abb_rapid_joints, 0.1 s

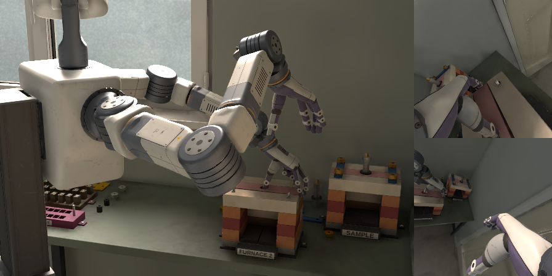R joints 109 89 -75 125 -92 88 -145, 420 -381 491, 0 0 -100, 100 0 0, 96, tips 15 -12 123, 21 106 124, 4 106 125, -13 107 122, -28 104 102. L joints 84 6 -108 58 92 -35 5, 671 -64 183, -1 2 -100, -66 75 2, 96, tips 16 11 123, 23 -102 125, 7 -106 126, -10 -43 56, -22 -42 51. Torso joints 820. Base. Camera -459 -1431 896, 50 81 -30, 85 -53 0
T_ROB_R: MoveAbsJ [109.1,89.3,-75.0,124.7,-91.8,87.8,-144.5], vmax, fine, tool0;
T_ROB_R: g_MoveTo 96.0;
T_ROB_R: Set_thumb [15.0,-12.0,123.1];
T_ROB_R: Set_index [21.1,105.7,124.2];
T_ROB_R: Set_middle [4.0,106.3,125.3];
T_ROB_R: Set_ring [-12.5,106.7,121.6];
T_ROB_R: Set_little [-28.1,104.4,102.2];
T_ROB_L: MoveAbsJ [84.4,6.5,-108.2,57.6,92.2,-35.2,4.6], vmax, fine, tool0;
T_ROB_L: g_MoveTo 96.0;
T_ROB_L: Set_thumb [15.7,11.0,123.1];
T_ROB_L: Set_index [23.0,-101.9,125.5];
T_ROB_L: Set_middle [6.6,-106.1,125.7];
T_ROB_L: Set_ring [-9.9,-43.1,56.2];
T_ROB_L: Set_little [-21.8,-41.7,50.9];
Set_torso [820.1];
Set_base [0.0,0.0,0.0];

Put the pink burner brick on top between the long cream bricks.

T_ROB_R: MoveAbsJ [109.1,89.3,-74.9,124.8,-91.8,87.9,-144.5], vmax, fine, tool0;
T_ROB_R: Set_thumb [14.9,-12.0,123.1];
T_ROB_L: MoveAbsJ [86.4,7.1,-107.8,59.2,92.6,-36.8,5.5], vmax, fine, tool0;
T_ROB_L: g_MoveTo 89.5;
T_ROB_L: Set_thumb [16.1,3.5,124.8];
T_ROB_L: Set_index [23.0,-101.3,125.0];
T_ROB_L: Set_middle [6.6,-106.3,125.6];
T_ROB_L: Set_ring [-10.1,-43.0,56.0];
T_ROB_L: Set_little [-21.4,-41.7,50.8];
